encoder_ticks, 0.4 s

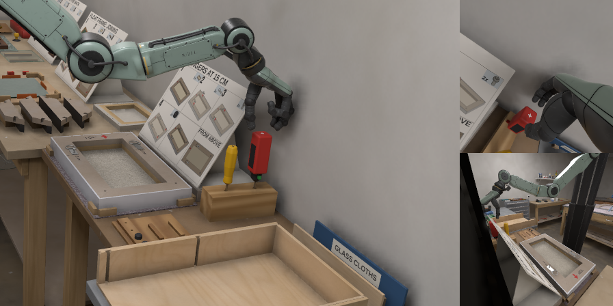R joints 34 42 67 8 -73 -13, 731 -380 247, 0 0 -100, 93 -36 0, 52, tips 19 21 149, 31 92 150, 8 91 150, -14 48 80. Torso joints 830. Camera -582 -1372 783, 72 60 -36, 67 -73 12
2433,2530,2805,2141,1219,1903,52,19,21,149,31,92,150,8,91,150,-14,48,80,830

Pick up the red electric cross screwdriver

2429,2514,2767,2132,1276,1915,53,19,20,149,31,92,150,8,92,150,-13,48,80,830
